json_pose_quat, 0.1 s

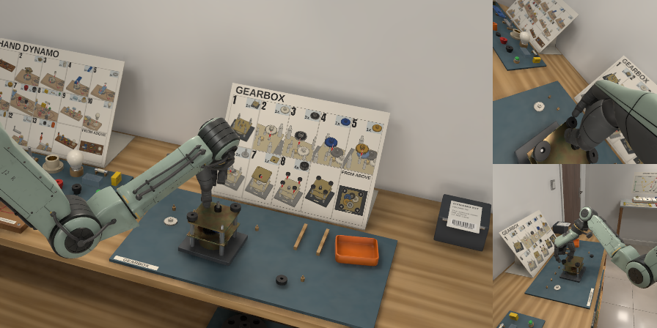R 564 -313 983, 2 1 -100, 95 30 2, 15, tips 19 32 148, 20 81 150, 8 51 86, -13 49 77. Camera -777 -712 1944, 83 19 -53, 25 -97 4
{"arm": {"position": [0.564, -0.313, 0.983], "rotation": [0.003, 0.592, 0.806, 0.008], "gripper": 0.015, "thumb": [0.019, 0.032, 0.148], "index": [0.020, 0.081, 0.150], "middle": [0.008, 0.051, 0.086], "ring": [-0.013, 0.049, 0.077]}}

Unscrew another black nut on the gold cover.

{"arm": {"position": [0.564, -0.312, 0.981], "rotation": [0.004, 0.710, 0.704, 0.004], "gripper": 0.016, "thumb": [0.020, 0.031, 0.148], "middle": [0.008, 0.052, 0.088], "ring": [-0.014, 0.049, 0.078]}}
